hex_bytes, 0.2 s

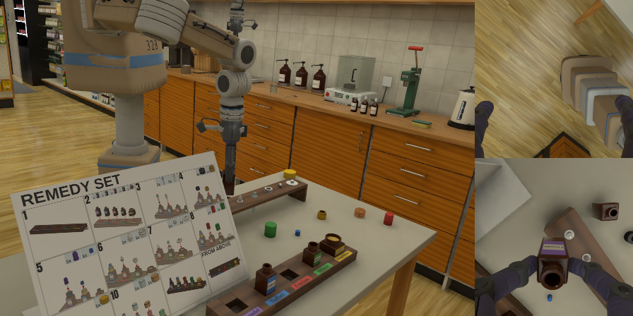R 1 371 938, 0 100 0, -7 0 100, 26, tips 0 -23 145, 0 20 145. L -5 129 1639, 0 100 0, -4 0 -100, 126, tips 0 75 146, 0 -74 147. Base. Camera 547, 2 33 94, 100 -6 0

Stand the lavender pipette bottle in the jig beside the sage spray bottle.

7F68217F6809802800E938008008008008008008097D780D7F88028000008008008008008008007C6782847
